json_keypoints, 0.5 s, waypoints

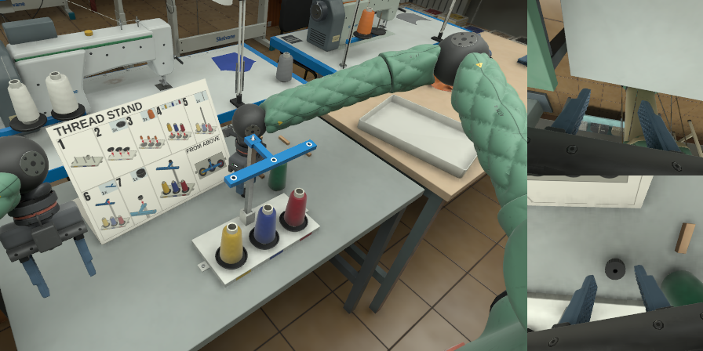R 755 -136 48, 0 0 -100, 34 -94 0, 50. L 607 339 182, -43 0 -90, 0 -100 0, 63. Base. Camera 164 304 745, 57 -48 -67, -59 -80 8
{"right": {"points": [755.0, -136.6, 168.3, 742.8, -103.6, 48.4, 766.9, -169.3, 48.3]}, "left": {"points": [659.6, 339.0, 290.5, 607.3, 297.4, 182.6, 607.6, 380.2, 182.3]}, "base": [0.0, 0.0, 0.000]}

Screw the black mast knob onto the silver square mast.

{"right": {"points": [755.5, -136.8, 138.7, 743.2, -103.9, 18.7, 767.3, -169.5, 18.6]}}
